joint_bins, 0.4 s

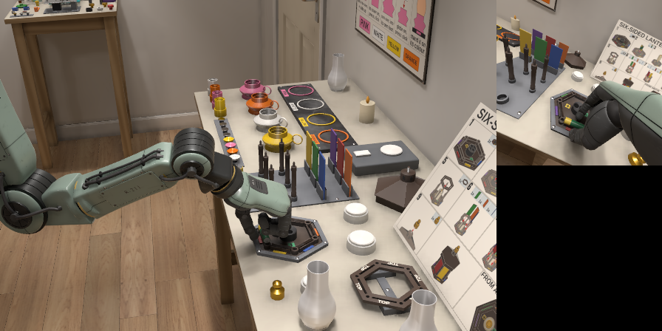R joints 34 7 109 19 -81 -9, 563 -212 880, 9 19 -98, 95 -32 2, 11, tips 20 35 149, 21 78 151, 8 52 90, -13 48 80. Torso joints 667. Base. Camera 132 -1091 1556, 36 80 -47, 90 -43 -3

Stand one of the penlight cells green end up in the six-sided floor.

155 136 101 186 123 124 24 128 128 128 128 128 128 128 128 128 128 128 128 128 128 128 128
